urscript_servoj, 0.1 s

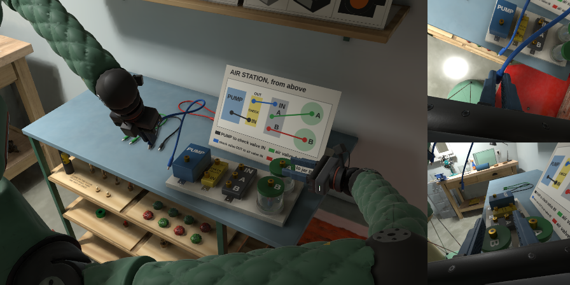R joints -53 124 30 100 22 68 -119, 728 -294 177, -13 98 -12, 99 13 0, 46. L joints 145 23 -107 134 -69 75 118, 467 -22 314, 39 12 -91, 30 -95 0, 10. Torso joints 531. Base. Camera -58 -732 941, 59 54 -60, 65 -76 -5
servoj([-0.9314, 2.1687, 0.5320, 1.7437, 0.3766, 1.1814, -2.0846]) # right
rq_move(148) # right
servoj([2.5313, 0.4009, -1.8612, 2.3367, -1.1969, 1.3105, 2.0618]) # left
rq_move(231) # left
set_torso([0.531])
set_base([0.000, 0.000, 0.0000])

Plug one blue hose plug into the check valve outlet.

servoj([-0.9301, 2.1683, 0.5318, 1.7445, 0.3765, 1.1809, -2.0839]) # right
servoj([2.5336, 0.3679, -1.8462, 2.3516, -1.3230, 1.2744, 1.9948]) # left
rq_move(255) # left
set_base([0.000, 0.000, 0.0002])
